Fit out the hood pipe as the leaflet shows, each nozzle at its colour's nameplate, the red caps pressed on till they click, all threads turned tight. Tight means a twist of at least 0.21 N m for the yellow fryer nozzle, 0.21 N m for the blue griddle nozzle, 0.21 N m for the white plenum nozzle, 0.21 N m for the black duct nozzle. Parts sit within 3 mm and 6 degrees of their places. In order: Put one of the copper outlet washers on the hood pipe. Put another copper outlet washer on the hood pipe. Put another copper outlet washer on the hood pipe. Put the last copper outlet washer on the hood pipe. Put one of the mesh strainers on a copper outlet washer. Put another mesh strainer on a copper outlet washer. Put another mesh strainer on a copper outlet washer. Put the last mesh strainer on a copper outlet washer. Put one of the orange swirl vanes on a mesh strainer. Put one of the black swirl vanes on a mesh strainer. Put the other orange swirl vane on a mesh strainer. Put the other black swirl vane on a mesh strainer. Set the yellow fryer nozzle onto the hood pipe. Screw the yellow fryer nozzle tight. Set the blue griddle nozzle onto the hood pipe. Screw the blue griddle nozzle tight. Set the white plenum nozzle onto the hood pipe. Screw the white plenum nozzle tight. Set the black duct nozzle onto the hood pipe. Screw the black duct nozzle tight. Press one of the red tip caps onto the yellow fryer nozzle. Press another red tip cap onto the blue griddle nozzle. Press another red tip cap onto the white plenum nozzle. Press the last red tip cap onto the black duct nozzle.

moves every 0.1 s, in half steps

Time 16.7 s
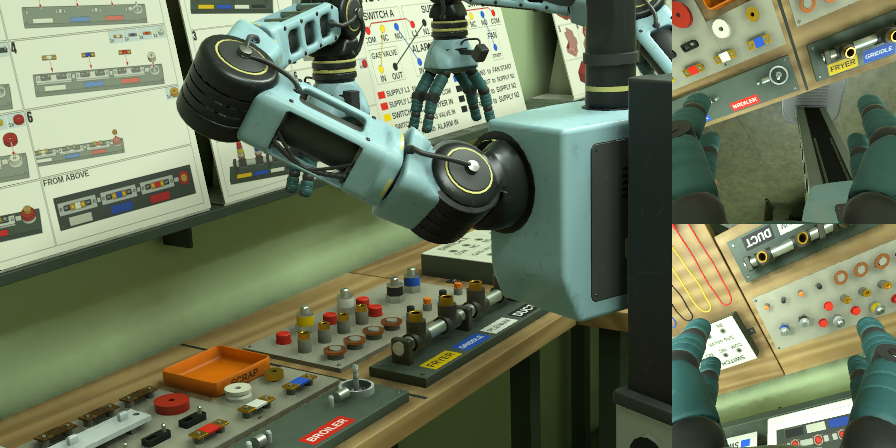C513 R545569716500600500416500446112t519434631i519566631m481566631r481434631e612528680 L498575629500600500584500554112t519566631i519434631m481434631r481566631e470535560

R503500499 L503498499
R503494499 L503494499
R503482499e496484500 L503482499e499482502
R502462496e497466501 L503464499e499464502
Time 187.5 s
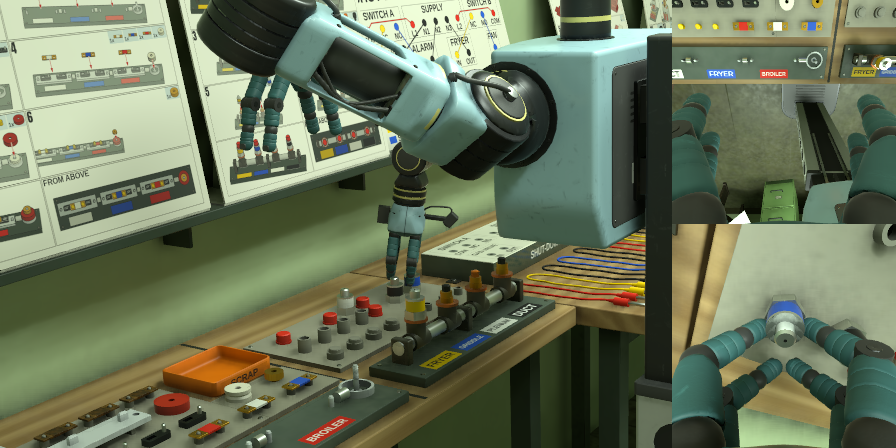C513 R523643745486599502487500401023t518481631i519520631m481507626r481493626e596566712 L484554603500600500560500580112t519566631i519434631m481434631r481566631e482514528

hold
Ri500480493m500496499r500504499
Rt500513496i500481493m500497499r500503499
Rt500512496m500498499
Rt500511496i500482494r500502499
R501484498t501510497i500484495m500499500r500501500
R501458498
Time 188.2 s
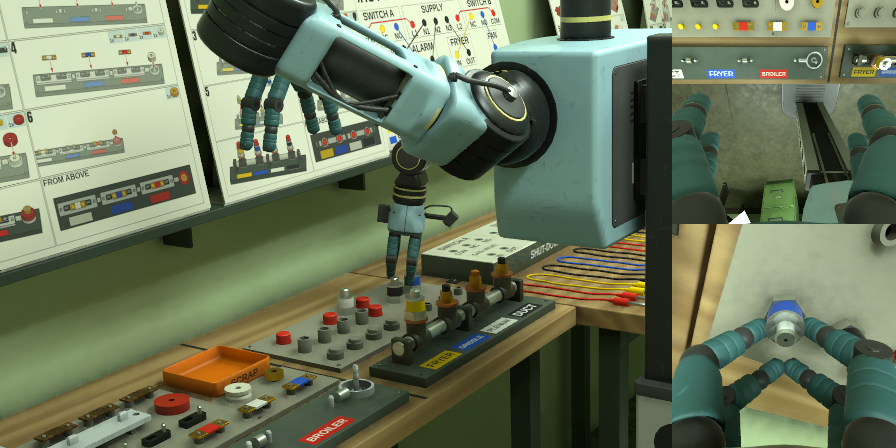C513 R523642745486599502487500401023t519481631i519521631m481507627r481493627e597565713 L484554603500600500560500580112t519566631i519434631m481434631r481566631e482514528

R504424497m500499500r500500499e514462512
R507394495t500509497i500484495m500500499r500500499
R511380481i500485495r500499500
R515376465m500501500
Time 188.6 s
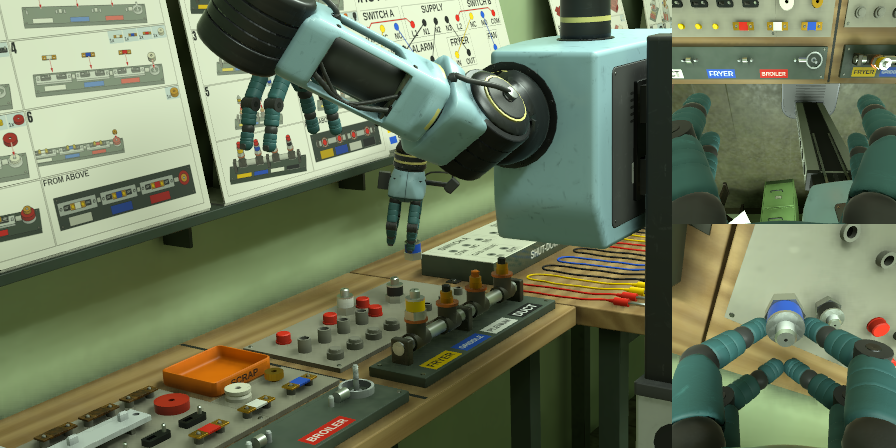C513 R524625744486599502487500401023t519481631i519521631m481507627r481492627e601558715 L484554603500600500560500580112t519566631i519434631m481434631r481566631e482514528

R518394440499494497500t500510497i500483494m500499500r500501500
R518424413499482497500
R517454388499470497500
R518476373498466499500i500486495
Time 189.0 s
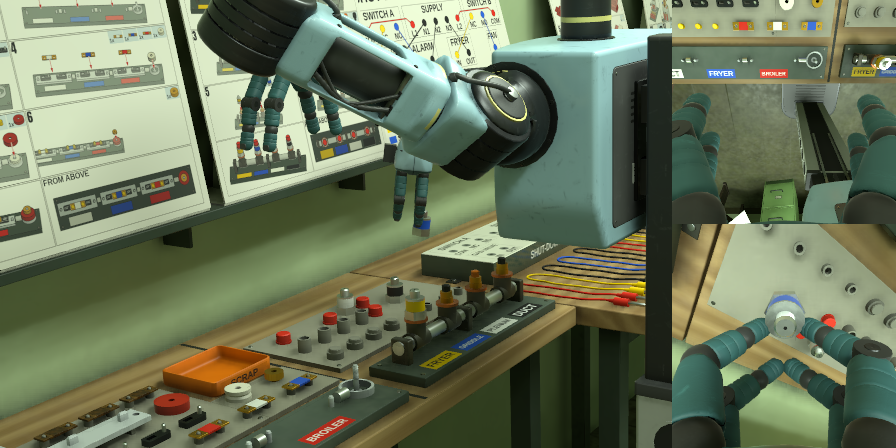C513 R526612729486599501498501400020t519483631i519519631m481507627r481492627e609554716 L484554603500600500560500580112t519566631i519434631m481434631r481566631e482514528

R517490366498466499500t500508498m500501500r500499500
R517496361498466499500t500507498i501487496
R517498361498466499500i501488496m500502501r500498501e498500499
R518500359496466498500t500506498i501489496m500502501e491498500
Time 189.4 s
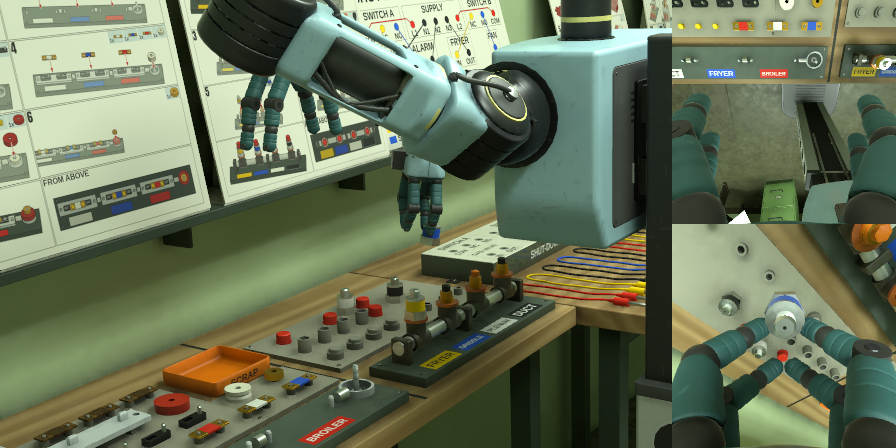C513 R529611705486599499518502402021t519482631i519519631m481508627r481491627e613554715 L484554603500600500560500580112t519566631i519434631m481434631r481566631e482514528

R518500359496466498500i501489496m500502501r500498501
R518500359496464498500i501489496
R518504368498464499500i501489496
R517510379498466499500
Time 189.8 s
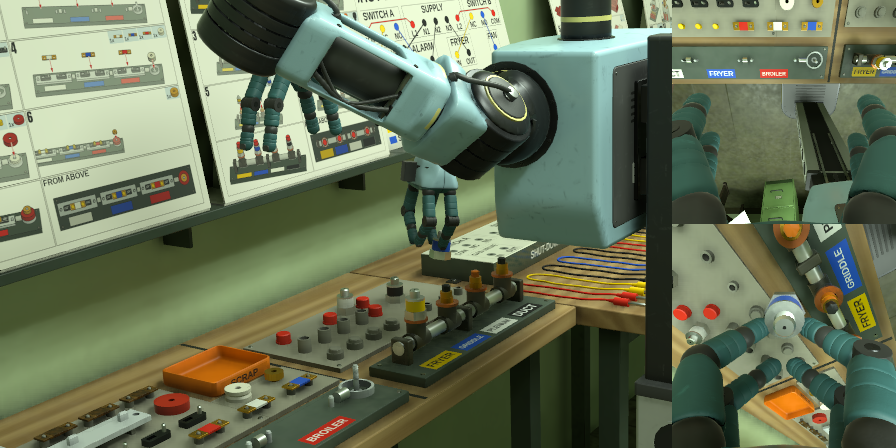C513 R531612682487599496537501407021t519482631i519519631m481510628r481490628e609554716 L484554603500600500560500580112t519566631i519434631m481434631r481566631e482514528

R514522402498474499500
R511536427i501488496r500501500
R509536455
R506524478t500507498i501488496
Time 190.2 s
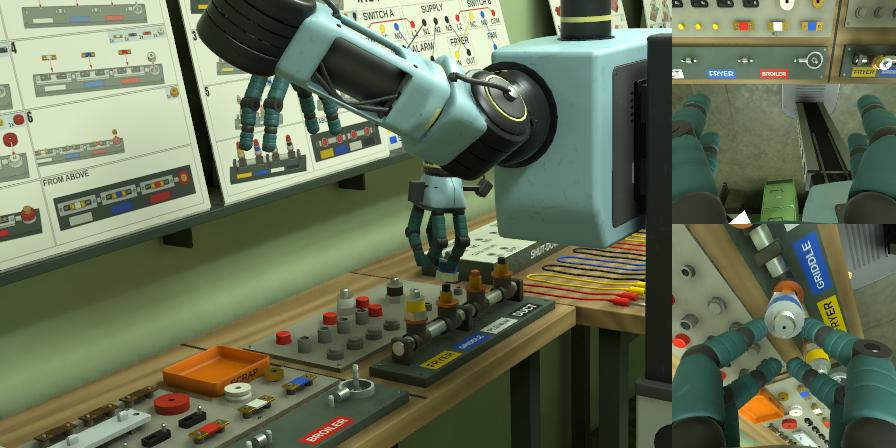C513 R533618670488599494545500411021t519482631i519519631m481510628r481490628e604557715 L484554603500600500560500580112t519566631i519434631m481434631r481566631e482514528

Ri501488496
Ri501489496
Ri501489496r500499500
R501498498i502489496
Rt500506498i502490497
R495504496i502490497
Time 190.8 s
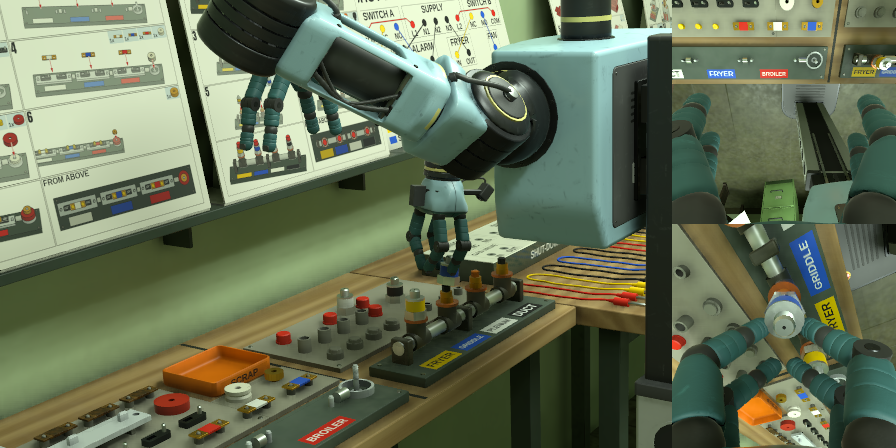C513 R533618670488599494546500411021t519482631i519519631m481510628r481490628e604558715 L484554603500600500560500580112t519566631i519434631m481434631r481566631e482514528

R492510494i502489496
R492516494t499507498i502488496r500501500
R497520496i502488496
R501516498i502488496
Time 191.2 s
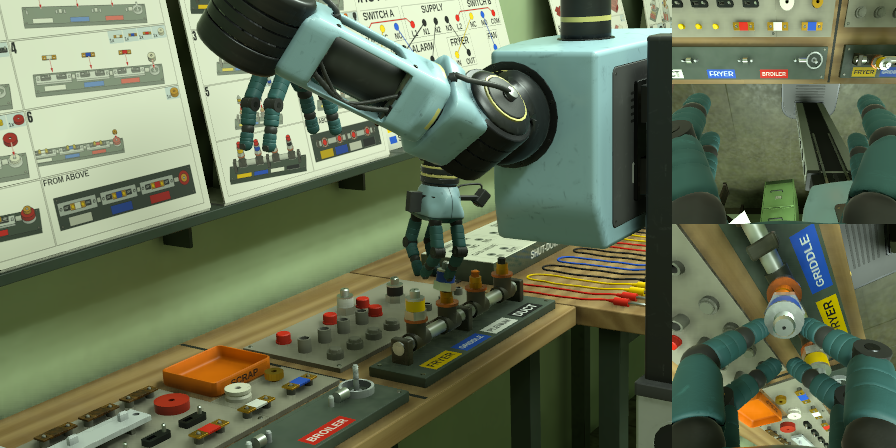C513 R531621669488599494546500411021t518482631i519519631m481510628r481490628e602559715 L484554603500600500560500580112t519566631i519434631m481434631r481566631e482514528

Rt500507498i502489496
Ri502489496r500499500
Ri502489496
Rt500506498i502489496
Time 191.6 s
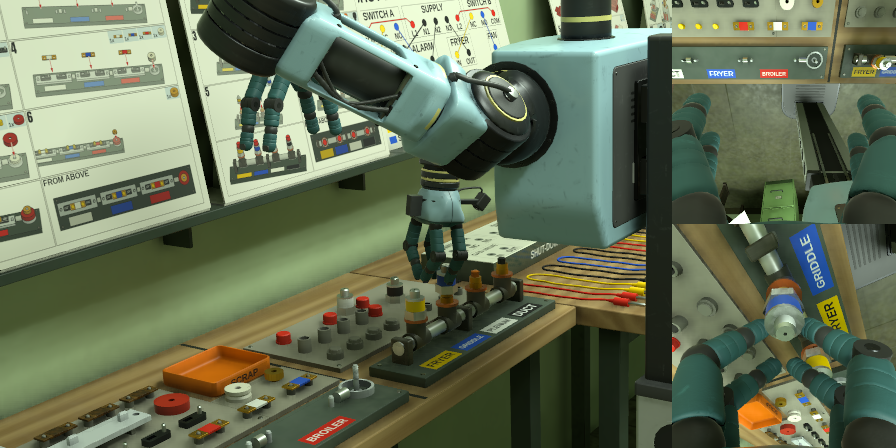C513 R532622669488599494546500411021t518482631i519519631m481510628r481490628e602560714 L484554603500600500560500580112t519566631i519434631m481434631r481566631e482514528

Ri502489496
R503504499i502488496r500501500
R503508499t501507498i502487496m500499500
R502512501t501508498i502486495m500498499r500503499
R502512501i502486495r500502499
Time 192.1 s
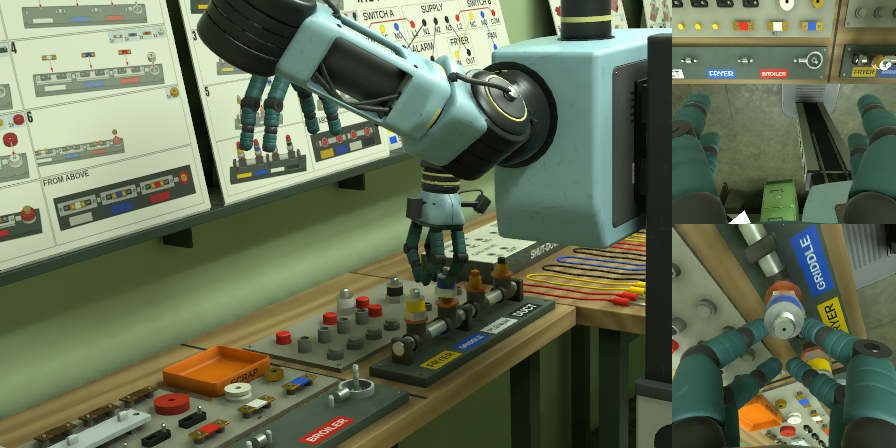C513 R532623669488599494546500411021t518482631i519519631m481509628r481491628e602560714 L484554603500600500560500580112t519566631i519434631m481434631r481566631e482514528

Ri502487495
R503504499t500507498i502488496m500501500r500499500
Ri502489497r500498501
R503496499t500506498i502490497m500502501
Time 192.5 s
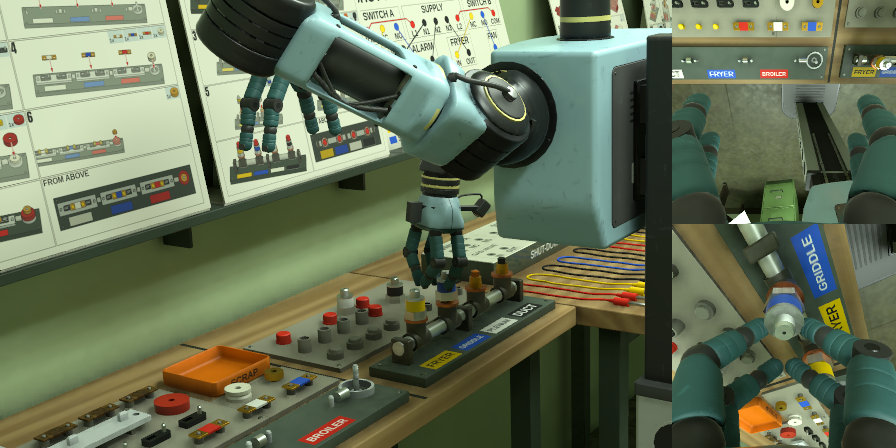C513 R531624669488599494546500411021t519482631i519519631m481509627r481491628e602561714 L484554603500600500560500580112t519566631i519434631m481434631r481566631e482514528

Ri502490497r500498501
Ri502489497
R503498499i502489496
Ri502489496
Ri502489496
R503498504500524500500i502490497m500501500r500499500
R499498511500568500500i502491497
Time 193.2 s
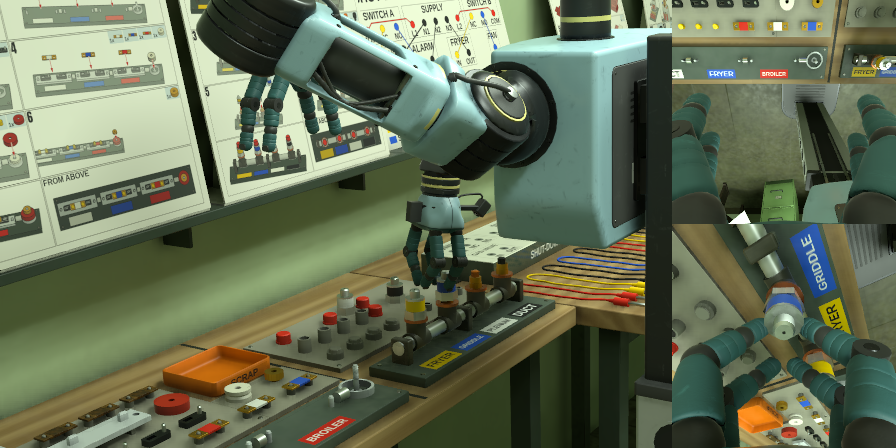C513 R531624669488599494545500411021t519482631i519519631m481510628r481490628e602561714 L484554603500600500560500580112t519566631i519434631m481434631r481566631e482514528

R500498518500608500500i502491497
R500498522500630500500i502490496
R506498523500638500500t500508498i502489496m500499500r500502500
R510498520500640500500t500509497i502488496m500498499r500503499
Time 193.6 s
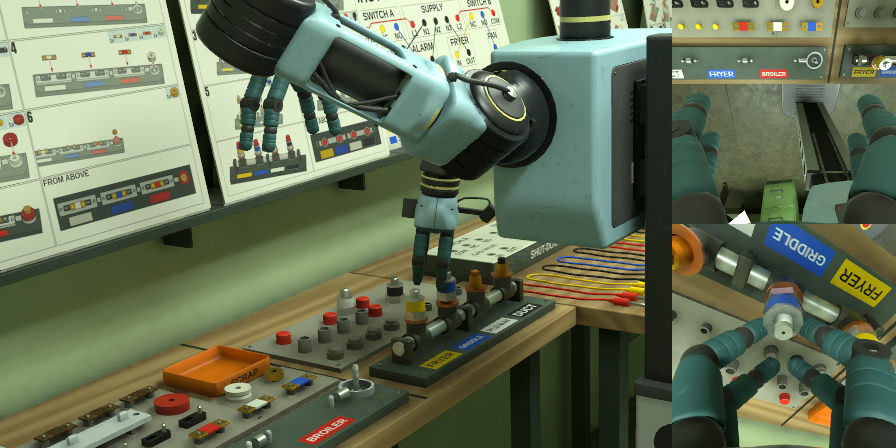C513 R531624673487599502485500401021t518481631i519519631m481511628r481489628e602563714 L484554603500600500560500580112t519566631i519434631m481434631r481566631e482514528

R515498519502640501500i502488496m500497499e490510497
R519498516502640501500t500508497i502488496m500498499
R522498511500640500500i502490496m500500501r500499500
R524498505500640500500t500507498i502490497m500501501
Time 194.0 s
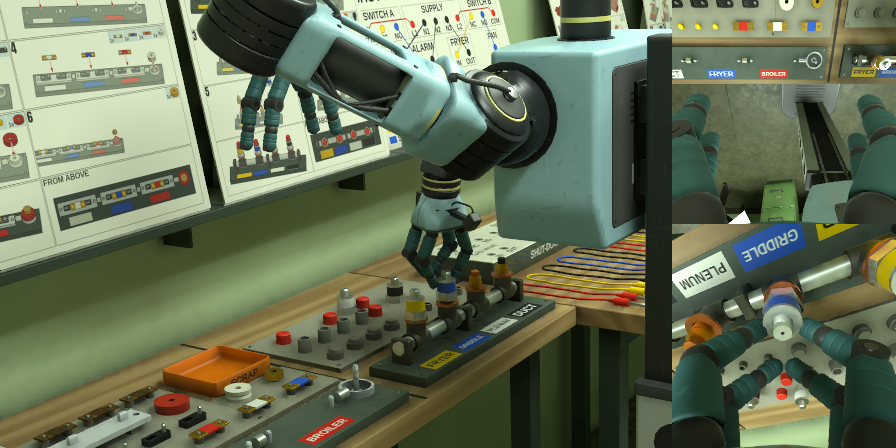C513 R534624677492599512416500445021t518481631i519518631m481508627r481491628e601565713 L484554603500600500560500580112t519566631i519434631m481434631r481566631e482514528

R524498501500640500500i502490497
R524498496500640500500t501508497i502489496m500500499r500501500
R522498491500638500500i502490496r500501500e494516495
R522498486500638500500i502490496e496516494
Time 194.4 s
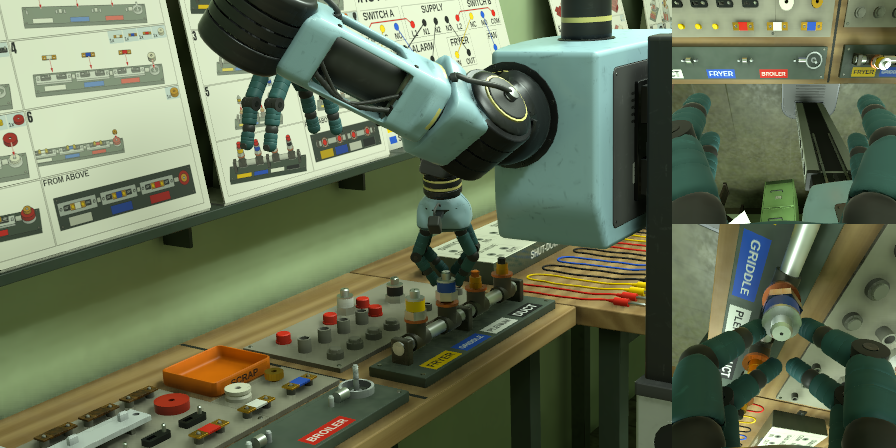C513 R539624678505599513406500535021t518480631i519518631m481509628r481491628e600569712 L485554603500600500560500580112t519566631i519434631m481434631r481566631e482514528

R519498480500640500500t501510497i502489496m500499499r500501499e496516494
R514498476500640500500t500512496i502487495m500496499r500504498
R510498476500640500500t500513496i502485494m500495498r500505498
R504498473500640500500i502484494
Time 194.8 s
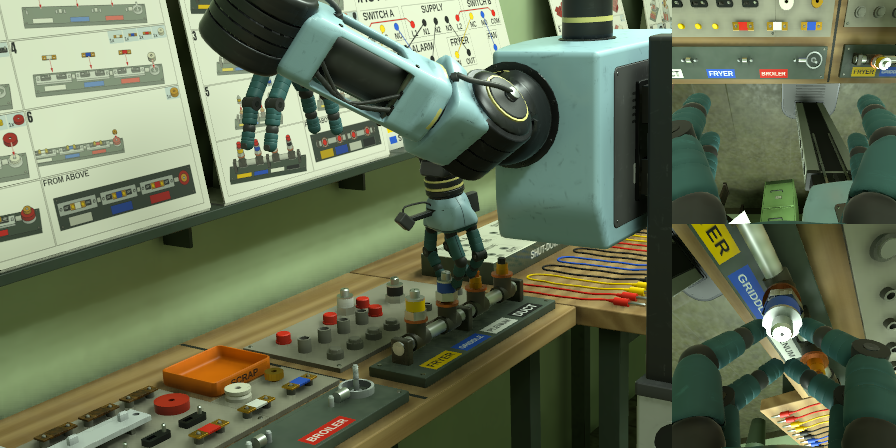C513 R542625675513599505463500593021t517481631i519518631m481507627r481493627e600572711 L485554603500600500560500580112t519566631i519434631m481434631r481566631e482514528

R498498472500640500500t501512496i502485494r500502499
R494498472502640501500i502486495m500499500
R491498478500614500500t501510497i502487495r500501500
R493498488500570500500i502487495m500500501r500500501e505504498
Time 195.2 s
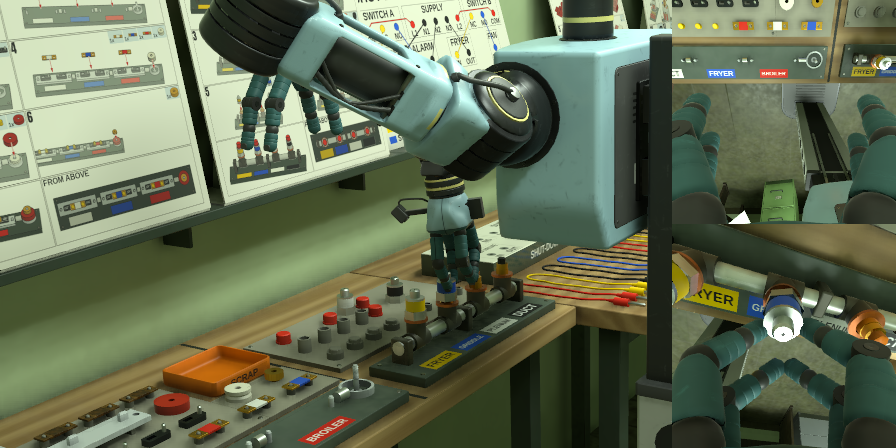C513 R542625670513599494541500591021t518482631i519519631m481507627r481493627e602576709 L485554603500600500560500580112t519566631i519434631m481434631r481566631e482514528

Rt501509497i502487495
R496498500501510503500i502487495m500501500r500499500
Rt501507498i502488496m500502500r500498500
Ri501489496m500503500r500497500
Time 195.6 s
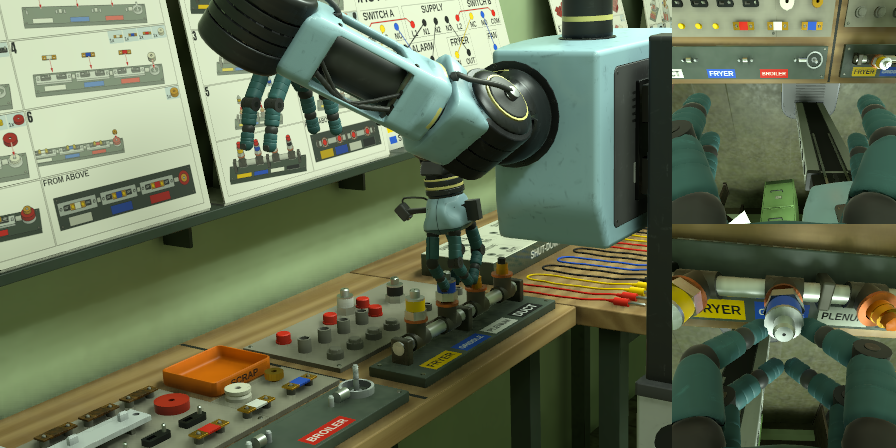C513 R542625669512599493553500585021t518482631i519519631m481508627r481492627e602576709 L485554603500600500560500580112t519566631i519434631m481434631r481566631e482514528

R500498500500500500500i501490497
Rt500507498i501490497r500498501
Ri501490496
Ri501490496
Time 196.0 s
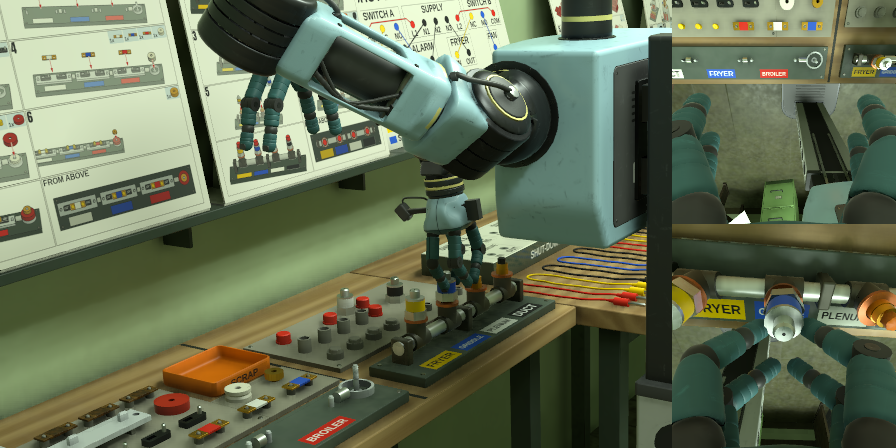C513 R542625669512599492553500585021t518482631i519519631m481510628r481489628e602576709 L484554603500600500560500580112t519566631i519434631m481434631r481566631e482514528

R503498499i501489496
Ri501489497
Ri501490497
Ri501490497
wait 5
R499498502t500504499i501494498
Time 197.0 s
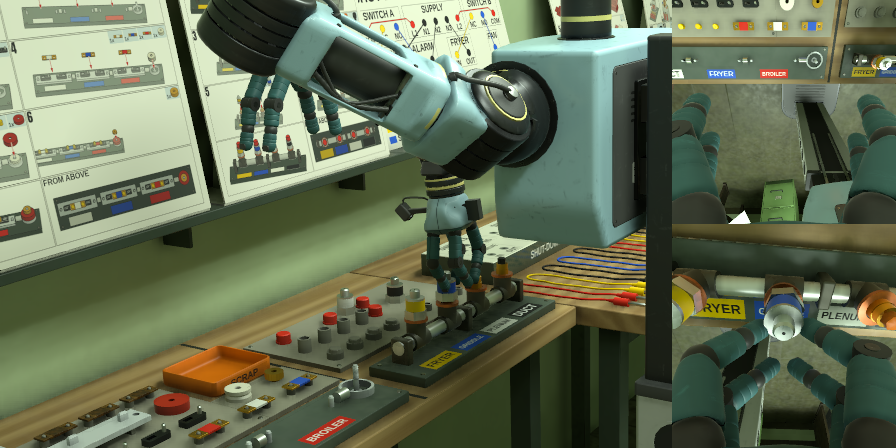C513 R542625669512599492553500585021t518482631i519519631m481510628r481489629e603576709 L484554603500600500560500580112t519566631i519434631m481434631r481566631e482514528

R496498503t500501500i500499500
R496498503502502501500t500498500i500502500m500502500r500498500
Rt500496500i500504500m500504500r500496500
Rt500491499i500509499m500511501r500488501
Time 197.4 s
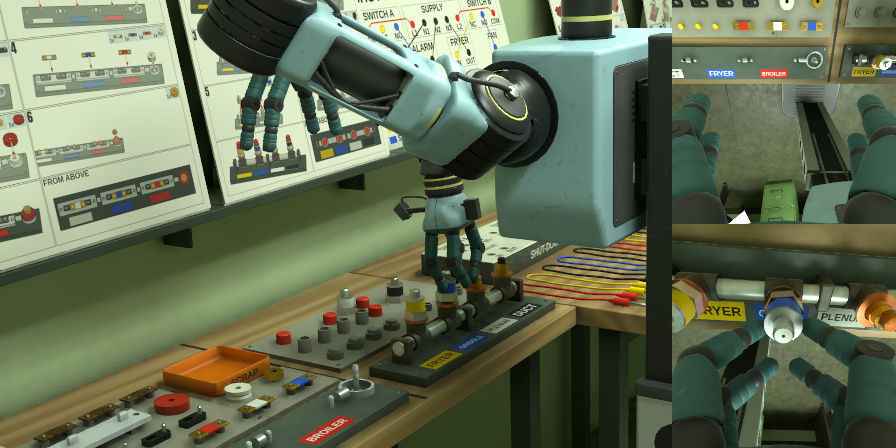C513 R542624669512599493553500585028t518478631i519522631m481513628r481486629e602576709 L484554603500600500560500580112t519566631i519434631m481434631r481566631e482514528

R500500500500496500500t501491500i500508500m500512503r500487502
R504500502499476502500t501495500i500504500m500511503r500489502
R505500504499452502500t501499500m500508502
R504498511501418503500m500505501r500496501
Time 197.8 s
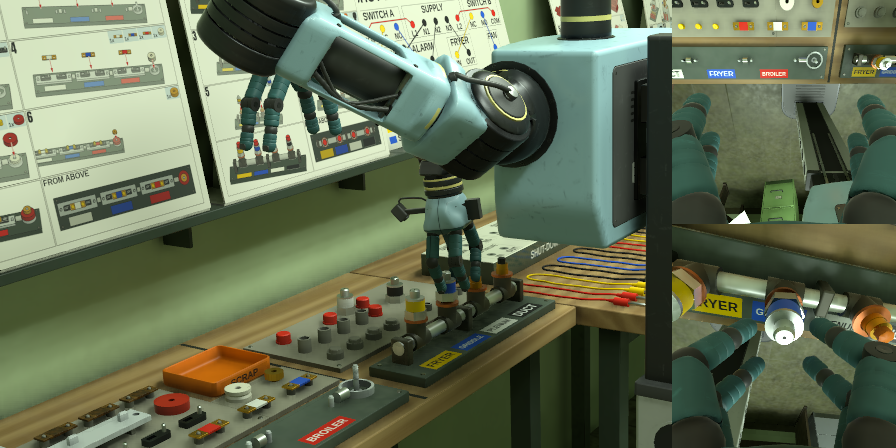C513 R542625670512599495537500593040t519471631i519528631m481525631r481474631e602576710 L484554603500600500560500580112t519566631i519434631m481434631r481566631e482514528

R502498514502390501500t500501500
R498500517500372500500
R496500518500364500500m500501500
R494500517499362502500e494476508
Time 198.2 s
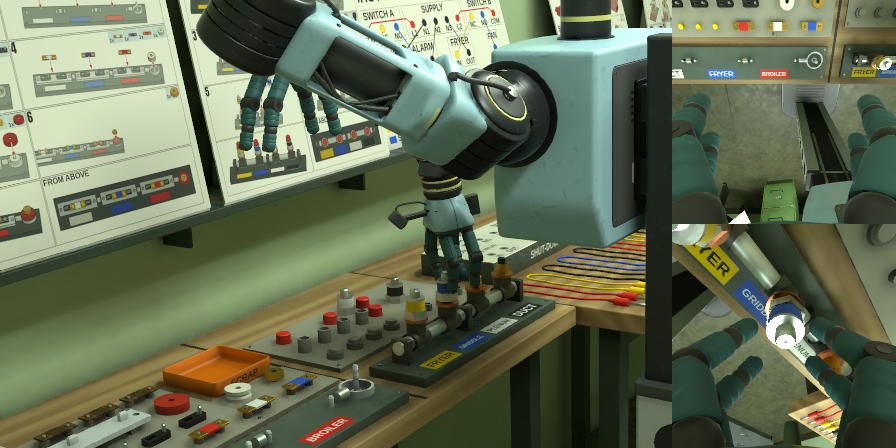C513 R541625673512599505463500593039t519472631i519528631m481527631r481473631e600573710 L484554603500600500560500580112t519566631i519434631m481434631r481566631e482514528

R492498516499362502500m500501500e497474510
R488498514499364502500e500474509
R486498511500364500500e501480507
R483498507500362500500e503478508
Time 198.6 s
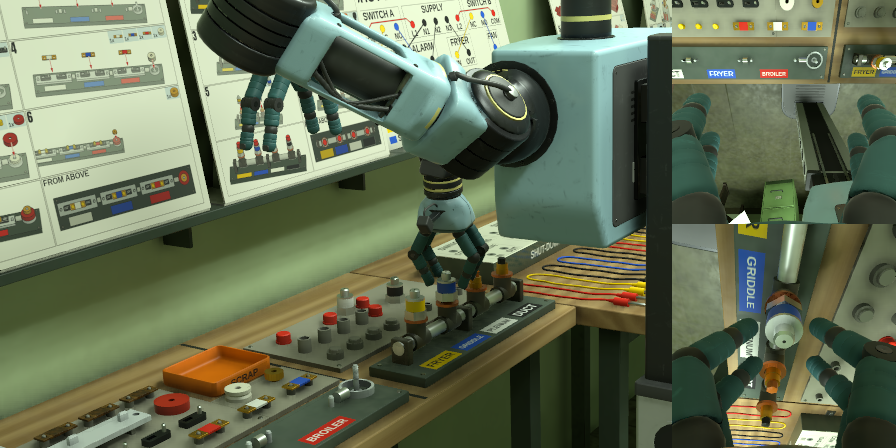C513 R539625676504599511407500536039t519472631i519528631m481528631r481473631e600569712 L484554603500600500560500580112t519566631i519434631m481434631r481566631e482514528

R483500503500362500500
R482500500498362499500
R482498496498364499500
R484498492498364499500
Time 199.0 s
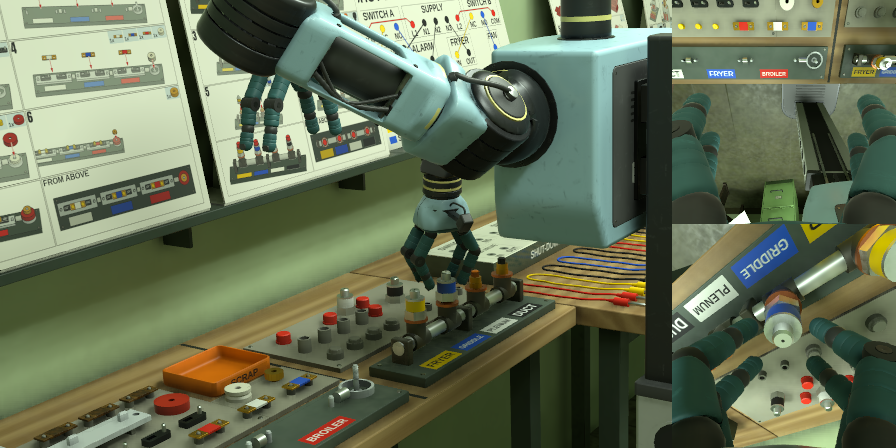C513 R535624676495599510411500455039t519472631i519528631m481528631r481473631e601566713 L484554603500600500560500580112t519566631i519434631m481434631r481566631e482514528

R486498488498364499500
R489500486500362500500e505484504
R491500482500362500500e502480505
R495500482500362500500
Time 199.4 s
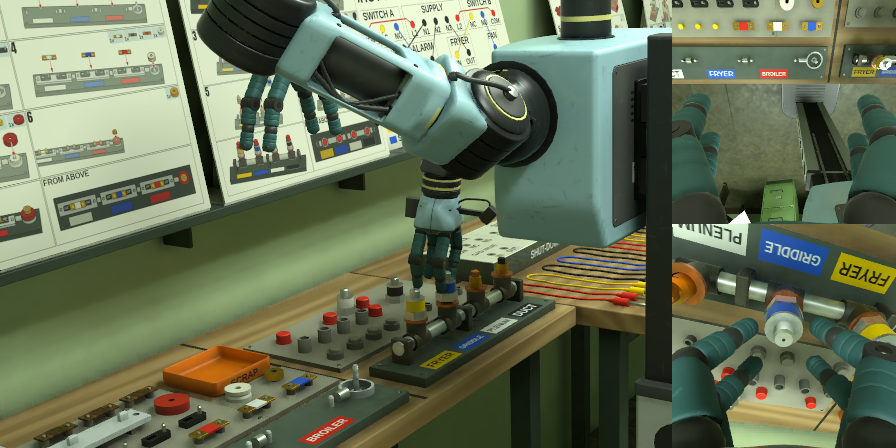C513 R533625673490599503473500404039t519472631i519528631m481528631r481473631e602563714 L484554603500600500560500580112t519566631i519434631m481434631r481566631e482514528

R498498481500364500500
R503498481501364498500
R505498480501364498500
R511500481501362498500
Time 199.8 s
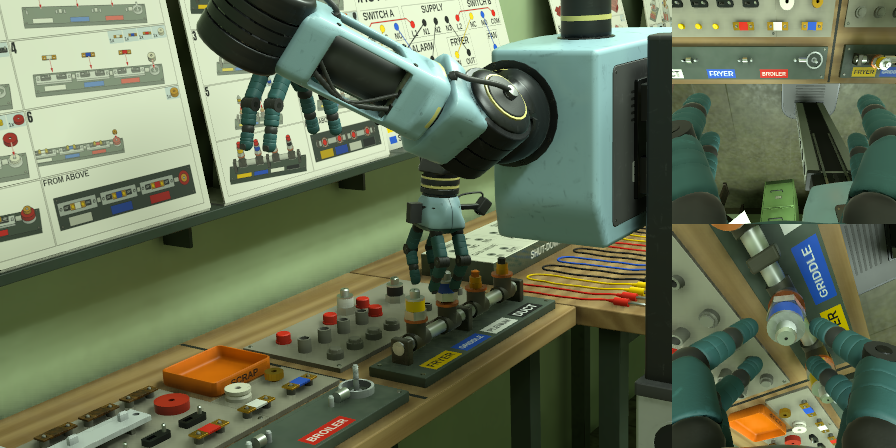C513 R533625670492600495552500415039t519472631i519528631m481528631r481473631e601561714 L484554603500600500560500580112t519566631i519434631m481434631r481566631e482514528

R514500485500362500500
R518500486500362500500e492484503
R519498489500362500500
R521498494503362499500
